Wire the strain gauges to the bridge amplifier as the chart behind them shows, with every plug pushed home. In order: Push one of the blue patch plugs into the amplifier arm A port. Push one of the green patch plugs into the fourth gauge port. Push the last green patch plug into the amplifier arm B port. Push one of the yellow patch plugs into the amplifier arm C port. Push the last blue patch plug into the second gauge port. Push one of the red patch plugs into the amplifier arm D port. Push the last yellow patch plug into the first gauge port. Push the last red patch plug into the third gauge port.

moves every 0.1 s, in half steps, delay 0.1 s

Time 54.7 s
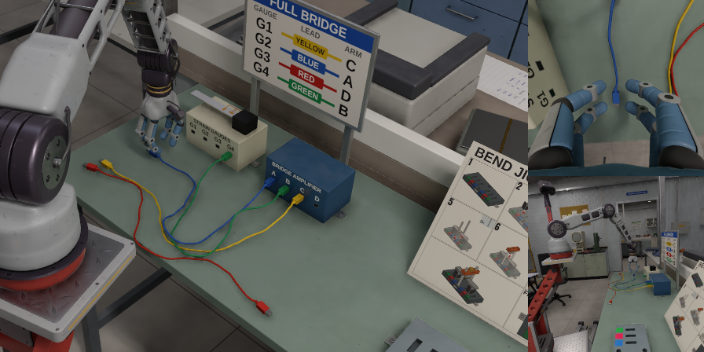C539 R454770602500600499431500427027t518479647i518522647m482521647r482479647e443631548

hold
hold
R502514501500498500500
R500530503
R499538502500498500500
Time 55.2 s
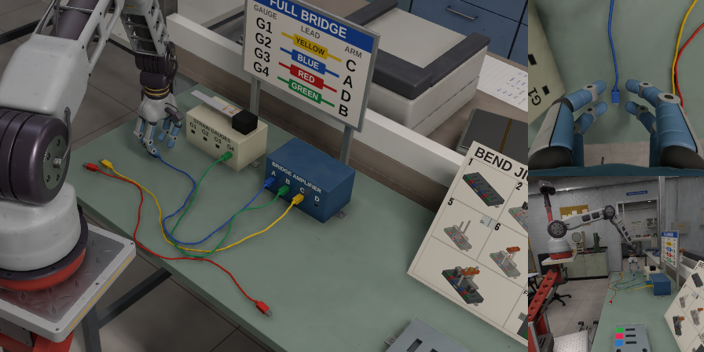C539 R454773603500600500432500426027t518479647i518522647m482521647r482479647e443633549

R500536500500498500500t500503500i500497500m500498500r500502500
R500528500t500506500i500494500m500495500r500505500
R500522500t500506500i500494500m500495500
Rt500506500i500494500m500495500r500505500
Rt500506500i500494500m500495500r500505500
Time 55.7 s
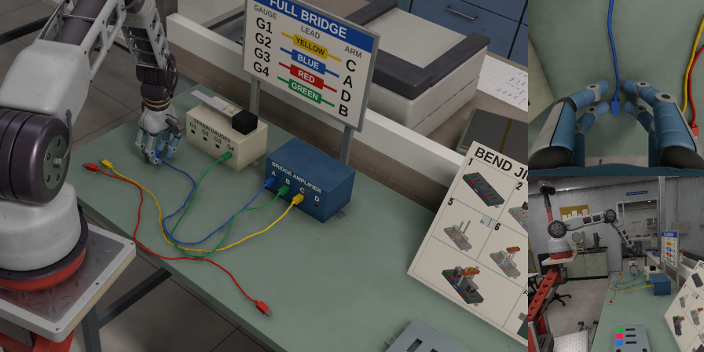C539 R454780603500600500433500426015t518485647i518516647m482517647r482483647e443639550

R500500500t500506500i500494500m500495500r500505500
Rt500506500i500494500m500495500r500505500
Rt500506500i500493500m500500499r500500499
Rt500506499i500493499m500500499r500500499
Rt500506499i500492498
